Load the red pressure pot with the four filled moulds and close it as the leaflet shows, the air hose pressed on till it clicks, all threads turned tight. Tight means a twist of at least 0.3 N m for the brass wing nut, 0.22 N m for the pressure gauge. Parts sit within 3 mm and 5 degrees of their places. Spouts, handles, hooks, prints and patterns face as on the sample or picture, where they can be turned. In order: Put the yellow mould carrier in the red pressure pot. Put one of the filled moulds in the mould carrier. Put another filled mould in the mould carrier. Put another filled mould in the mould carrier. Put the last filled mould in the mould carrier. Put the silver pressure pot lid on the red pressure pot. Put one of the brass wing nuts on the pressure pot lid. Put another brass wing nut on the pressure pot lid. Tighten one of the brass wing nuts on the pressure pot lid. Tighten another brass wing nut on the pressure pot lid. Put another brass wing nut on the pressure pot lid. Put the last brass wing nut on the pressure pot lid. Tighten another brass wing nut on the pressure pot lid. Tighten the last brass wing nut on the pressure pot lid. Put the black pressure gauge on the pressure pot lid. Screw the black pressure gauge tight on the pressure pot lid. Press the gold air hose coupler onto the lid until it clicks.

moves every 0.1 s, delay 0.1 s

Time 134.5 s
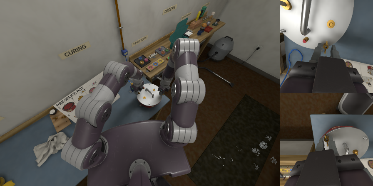C560 R549688360500600500437500422033e547565337 L499689363500600500437499422043e480579321

hold
L499499499501500500500
hold
hold
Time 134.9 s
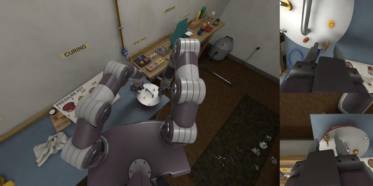C560 R549688360499600501437500422053e548565337 L499689363500600500438500422053e480579321

R499500499500476499500 L499499499500477500500
R499500499500453499500 L499500499499454500500
R499500499500443499500 L499501499499443500500
R499500499500442500500 L499501499500442500500
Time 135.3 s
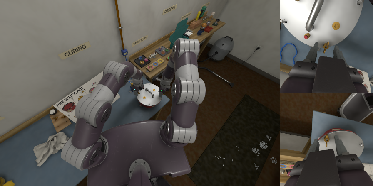C560 R549688360500600500465500406053e547565337 L499689363500600500465500406053e480579321

R499501499500442500500 L500501499500442500500
R500501498500442500500 L500500499500442500500
R500500498501442499500 L499500499500442499500
R499499499501443499500 L499499498500442499500
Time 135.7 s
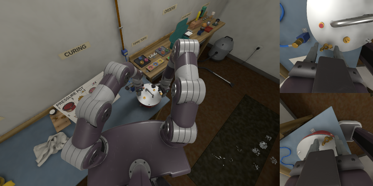C560 R549689360499600500546500411053e548566337 L499690363500600500546500411053e480580321

R499499499500443499500 L499499498500442500500
R499499499500442500500 L499499499500442500500
R499499498500442500500 L499499499500442500500
R499499499500442499500 L500499499500442499500
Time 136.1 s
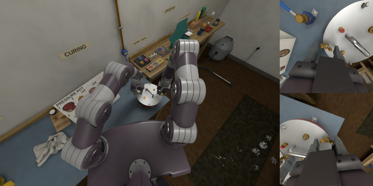C560 R549689360499600500597501474053e548566337 L499690363500600500597500475053e480580321

R499499499500442499500 L500499499500443499500
R499499499500442499500 L499499499500443500500
R500499499501442500500 L499499499500442500500
R500499499501442500500 L499499499500442499500
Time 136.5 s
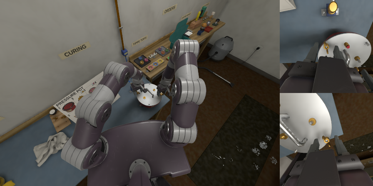C560 R549689360500600500584500555053e547566337 L499690363500600500584500555053e480580321

R500498499500442499500 L499499499500442499500
R499498499500442499500 L499499499500442500500
R499499499501442499500 L499499499500442500500
R499499499501442500500 L500499499500442500500
